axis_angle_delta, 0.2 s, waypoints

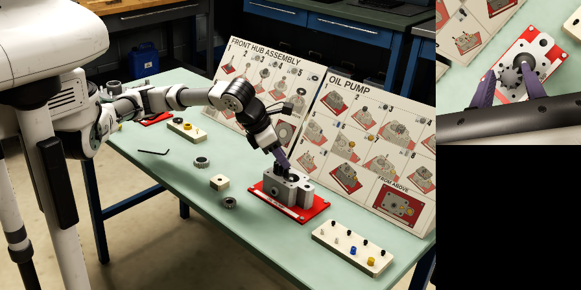R 677 -253 113, 42 -36 -83, -64 -76 0, 41. Base. Camera -131 -783 717, 62 59 -51, 69 -72 1

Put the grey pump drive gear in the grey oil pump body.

position: 0.0 0.0 -0.6; gripper: 0.1
base: 0.0 0.0 0.0
